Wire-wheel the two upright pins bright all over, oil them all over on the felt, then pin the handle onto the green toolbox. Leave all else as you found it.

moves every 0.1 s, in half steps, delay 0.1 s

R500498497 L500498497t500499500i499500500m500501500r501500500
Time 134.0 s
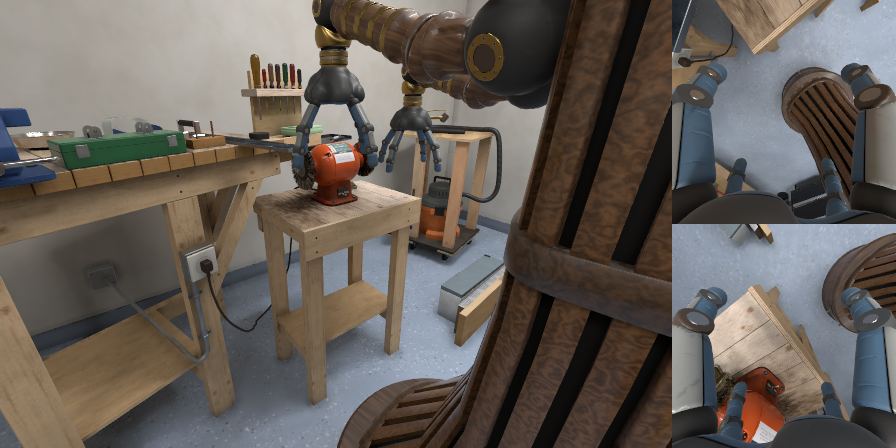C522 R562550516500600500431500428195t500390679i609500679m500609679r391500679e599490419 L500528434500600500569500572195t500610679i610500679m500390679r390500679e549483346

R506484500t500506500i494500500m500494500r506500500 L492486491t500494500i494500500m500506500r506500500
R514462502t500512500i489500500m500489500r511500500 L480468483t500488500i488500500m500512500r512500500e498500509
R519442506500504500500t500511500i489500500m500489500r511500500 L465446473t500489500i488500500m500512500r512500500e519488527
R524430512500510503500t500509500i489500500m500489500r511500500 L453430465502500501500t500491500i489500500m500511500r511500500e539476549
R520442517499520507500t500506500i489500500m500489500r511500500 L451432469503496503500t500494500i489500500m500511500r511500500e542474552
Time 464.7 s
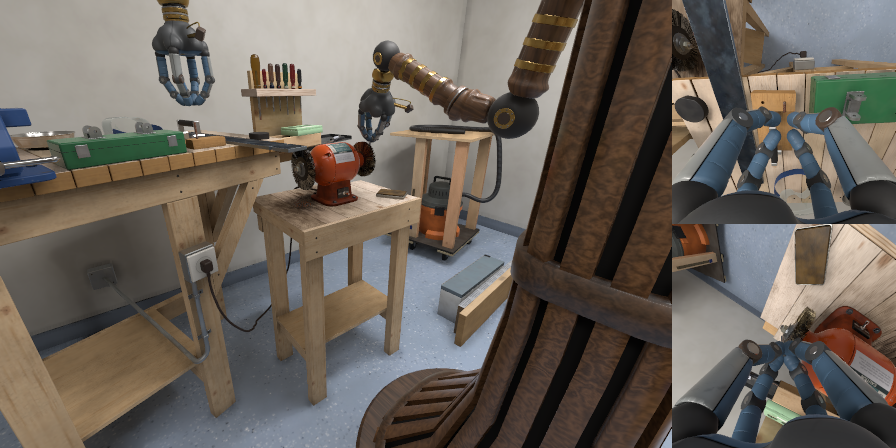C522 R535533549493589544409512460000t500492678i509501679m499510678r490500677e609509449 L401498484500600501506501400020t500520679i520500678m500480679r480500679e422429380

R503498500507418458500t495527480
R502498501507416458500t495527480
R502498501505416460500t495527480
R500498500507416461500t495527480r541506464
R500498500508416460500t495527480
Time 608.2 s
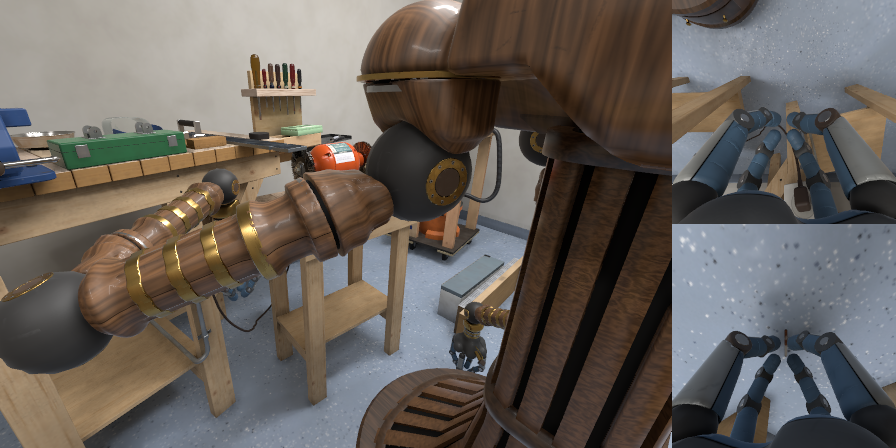C522 R632759489500600500430500572021t500480679i520500679m500520679r479500679e643627406 L434615425500600500483500402020t500520679i520500679m500480679r481500679e422554322

R498534509
R495542512
R494542508
R496534505500500500500
R499524504
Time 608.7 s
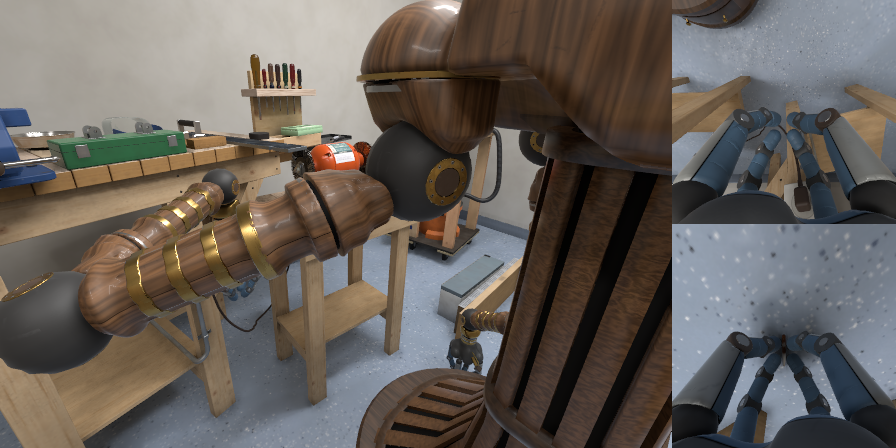C522 R631769492500600500431500572020t500480679i520500679m500520679r480500679e637629414 L434615425500600500483500402020t500520679i520500679m500480679r481500679e422554322

R502518501
R500512500
R501510498
hold
Rm501501500
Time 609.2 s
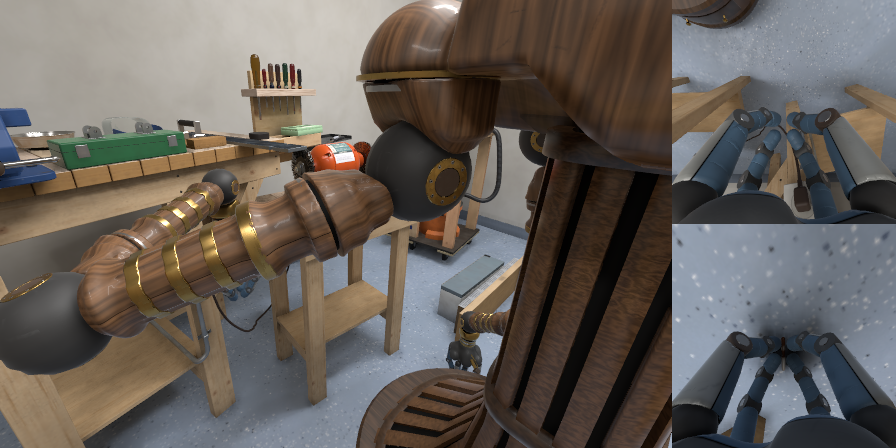C522 R631772492500600500430500572019t500481679i520500679m500519679r480500679e634629417 L434615425500600500483500402020t500520679i520500679m500480679r481500679e422554322

hold
hold
Rt500499500
Ri501501500
hold
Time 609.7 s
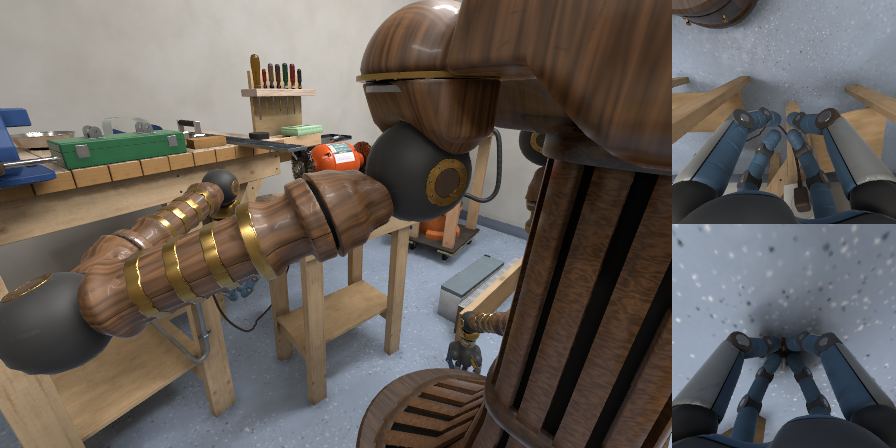C522 R631772492500600500431500572020t500481678i520500679m500520678r480500679e634630417 L434615425500600500483500402020t500520679i520500679m500480679r481500679e422554322

Rt500499501
hold
Ri500501501m500501501
hold
hold
